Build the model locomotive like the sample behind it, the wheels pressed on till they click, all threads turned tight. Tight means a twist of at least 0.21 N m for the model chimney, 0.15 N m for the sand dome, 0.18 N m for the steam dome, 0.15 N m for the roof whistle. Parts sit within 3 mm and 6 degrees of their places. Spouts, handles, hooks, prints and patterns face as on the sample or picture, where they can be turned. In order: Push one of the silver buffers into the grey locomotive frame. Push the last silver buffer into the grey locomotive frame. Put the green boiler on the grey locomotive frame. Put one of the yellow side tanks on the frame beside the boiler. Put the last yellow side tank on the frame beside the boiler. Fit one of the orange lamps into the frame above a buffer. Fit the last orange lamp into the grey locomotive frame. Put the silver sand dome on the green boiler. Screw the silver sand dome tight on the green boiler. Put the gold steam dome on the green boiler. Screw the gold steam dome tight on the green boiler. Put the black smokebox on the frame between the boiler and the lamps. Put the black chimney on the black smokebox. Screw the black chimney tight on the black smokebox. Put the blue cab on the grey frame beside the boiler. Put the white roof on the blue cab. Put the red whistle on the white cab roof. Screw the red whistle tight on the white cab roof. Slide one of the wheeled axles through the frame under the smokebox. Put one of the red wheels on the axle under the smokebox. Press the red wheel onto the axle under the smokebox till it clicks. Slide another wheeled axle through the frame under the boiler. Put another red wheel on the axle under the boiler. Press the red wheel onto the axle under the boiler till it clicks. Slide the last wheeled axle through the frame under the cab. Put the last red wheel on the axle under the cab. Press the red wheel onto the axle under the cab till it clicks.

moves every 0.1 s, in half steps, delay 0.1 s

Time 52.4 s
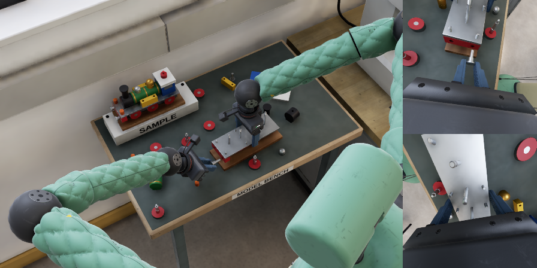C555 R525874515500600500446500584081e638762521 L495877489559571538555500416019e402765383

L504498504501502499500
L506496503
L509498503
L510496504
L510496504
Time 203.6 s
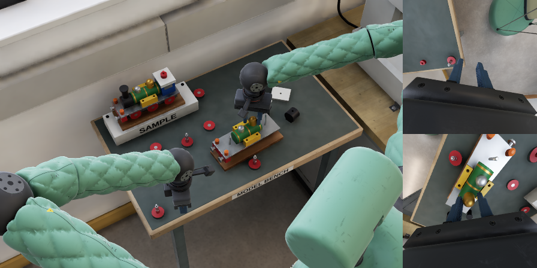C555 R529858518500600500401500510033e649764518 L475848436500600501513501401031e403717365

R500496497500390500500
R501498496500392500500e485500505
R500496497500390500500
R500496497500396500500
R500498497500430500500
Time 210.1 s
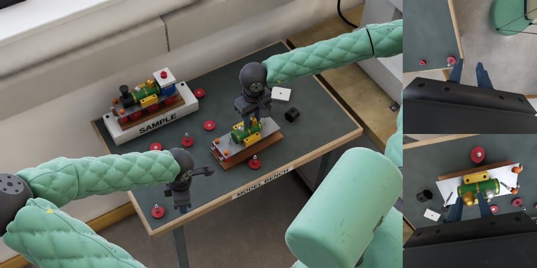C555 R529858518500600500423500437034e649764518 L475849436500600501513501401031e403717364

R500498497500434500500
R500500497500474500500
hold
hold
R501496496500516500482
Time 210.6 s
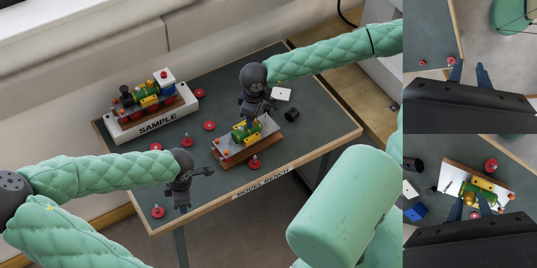C555 R529858518500600500463500407034e649763518 L475849436500600500513501401031e403717365

R500496497500536500500
R500498497500568500500e487500505
R500498494500596500500
R500498494500608500500
R500498494500612500500e492506503
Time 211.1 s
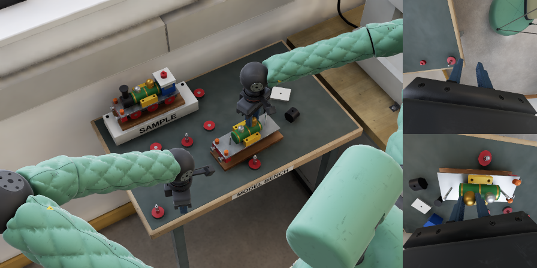C555 R529858518500600500427500432026e649763518 L475849436500600500513501401031e403717365

R498498493501610499500
R498498493501612499500
R496498493500612500500e483506506
R496498493500610500500e483502506
R496498493500610500500e490504504
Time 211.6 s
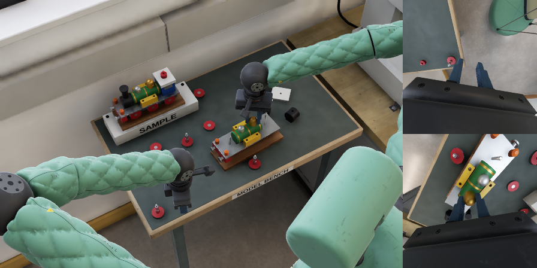C555 R529858518501600500403501525026e650765518 L475849436500600500513501401031e403717365

R496498493500608500500e487510505
R494498494501584501500e487508505
R494498494500556503500
R493498496500540503500
R493498496500538503500
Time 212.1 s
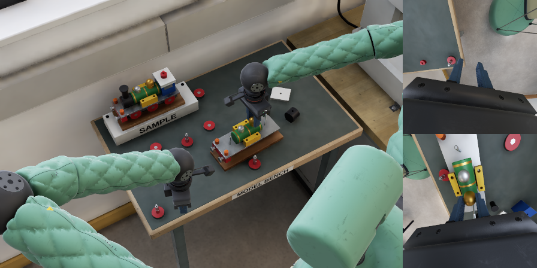C555 R530858518501600500450501586026e650765518 L475848436500600501513501401031e403717365

R491498495500536503500
R491498495500542503500
R493498496500566503500e487502505 Le502508507
R493498496501592501500e487502505
R491498497501608501500e487506505
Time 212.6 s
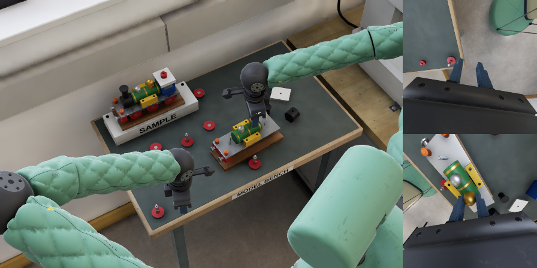C555 R530858518501600499489501599026e650766518 L475849436500600501513501401031e403717365

R491498497503612503500e490510504
R491498497503610503500e492510503
R493498499503612503500e490510504
R493498499503610500500
R494498500503614500500e487508505
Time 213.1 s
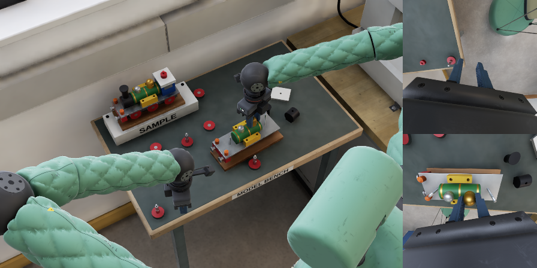C555 R530858517501600499575500566026e650767518 L475849436500600500513501401031e403717365

R494498500503610500500
R494498500503612500500e487506505
R496498502503610500500
R496498502503614500500e487506505
R497498500503612500500
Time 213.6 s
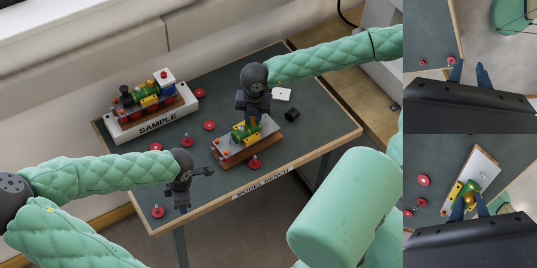C555 R529858517501600499596499472026e650768518 L475849436500600501513501401031e403717365

R497498500503604500510e487504505
R497498500503550500508
R499498499501492499500
R501496496500440500500
R501496496500406500500e490498504
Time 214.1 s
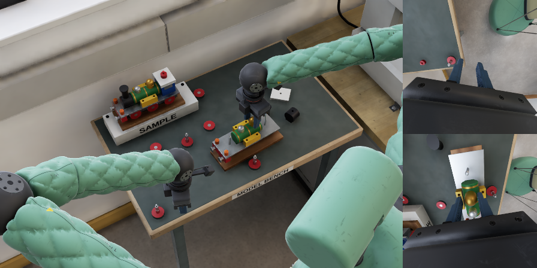C555 R528859518501600500565499424034e650769518 L475849436500600500513500401031e403717365

R501496496500390500500
R500496497500388500500
R500498497500388500500e486498506
R500496497500390500500
R500496497500392500500
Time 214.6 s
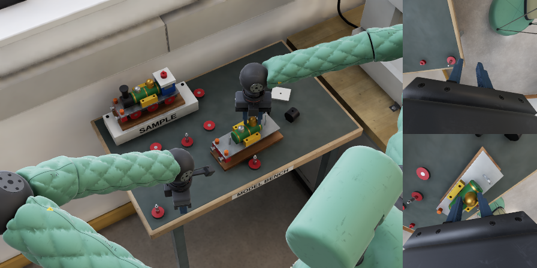C555 R529858518501600500600499506034e650768518 L475849436500600500513501401031e403717365

R500496497499388501500e489498506
R500496497499390501500
R500494497500388500500e487496507
R500498497500388500500
R498496496500390500500e486496506 Le500510506
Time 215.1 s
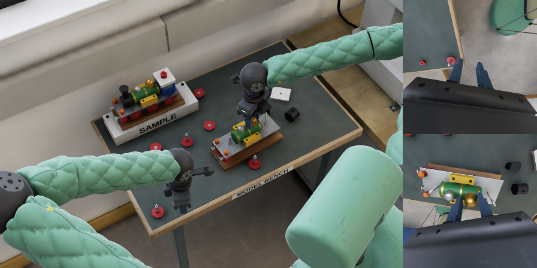C555 R529858518501600500550500587034e650767518 L475849436500600500513501401031e403717365

R500498497500390500500
R500496497500390500500e487496505
R500496497499390501500
R500496497499390501500e485496505
R501498496500388500500
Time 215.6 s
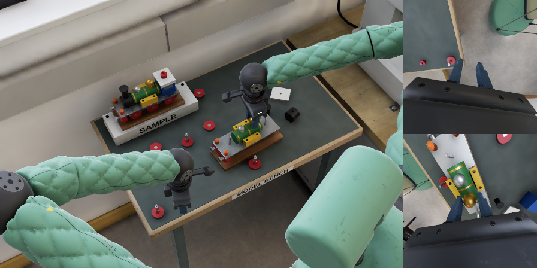C555 R529858518500600500455500590034e649766518 L475849436500600501513501401031e403717365

R500496497500390500500
R500498497500390500500e485498505
R500496497500390500500
R500496497500388500500
R500496497500386500500e490496504
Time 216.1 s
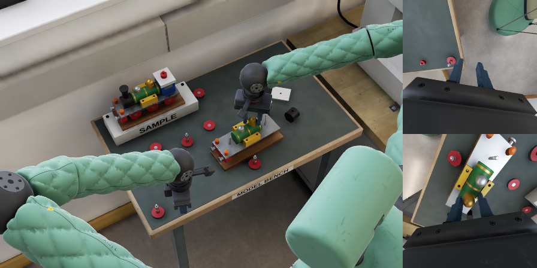C555 R529858518500600500401500512034e649764518 L475849436500600500513500401031e403717365

R500496497500388500500
R500496497500390500500
R500496497500390500500e487500505
R500496497500396500500
R500496497500432500500
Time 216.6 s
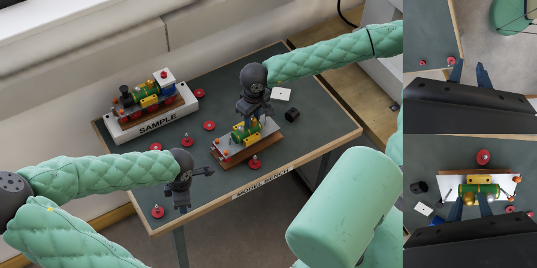C555 R529858518500600500436500423034e649764518 L475849436500600500513501401031e403717365

R501498496500474500500
hold
hold
R500496497500516500482e485498505
R500496497500536500500
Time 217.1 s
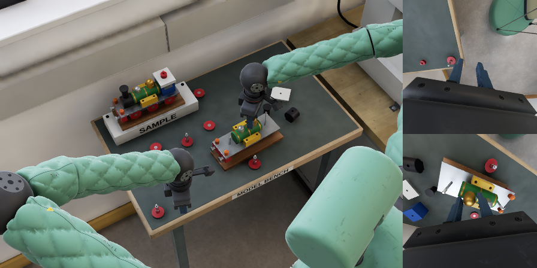C555 R529858517500600500462500407034e649764518 L475849436500600500513501401031e403717365

R500496497501568499500
R498496496501594499500e489502506
R498496496500610500500
R498496496500612500500
R498496493500610500500e485506505
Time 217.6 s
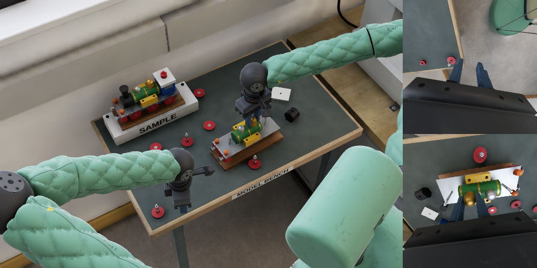C555 R529859518500600500414500448026e649764518 L475848436500600501513501401031e403716365

R497496494500610500500
R497496494500612500500
R496496493501612499500e486504506
R496496493501612499500e486502506 Le497514506
R494496494500610500500e490504504
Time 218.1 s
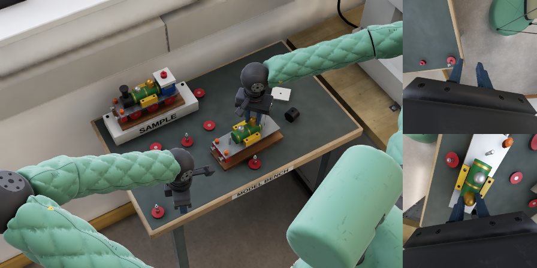C555 R529859518501600500410500544026e650765518 L475849436500600500513501401031e403716365

R494496494500612500500e490510504
R494496494501612501500e487508505
R493496496501610501500e487506505
R493496496500612503500e492510503
R493496496501612501500e490510504
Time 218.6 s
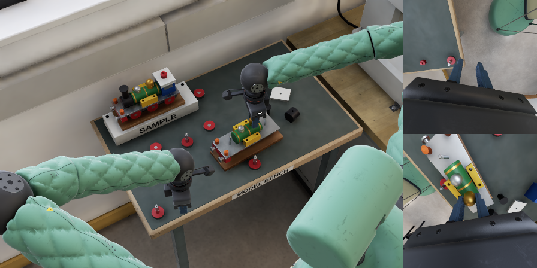C555 R530859518502600500487500599026e649765518 L475848436500600501513501401031e403717365

R491496497501610501500e490508504
R493496499503610503500e492506503
R493496499503610503500
R493496499504612501500e493506504
R494496500503610500500
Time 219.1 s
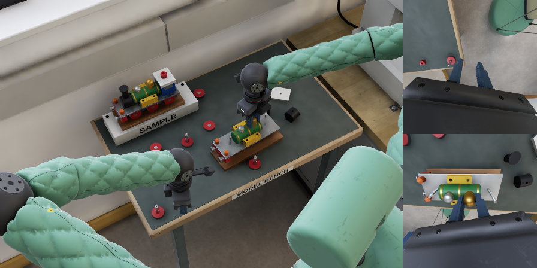C555 R530859517501600499576500565026e650767518 L475849436500600501513501401031e403717365

R494496500503614500500
R494496500503614500500e487508505
R494496500503610500500
R496496502503612500500e487504505
R497496500503610500500
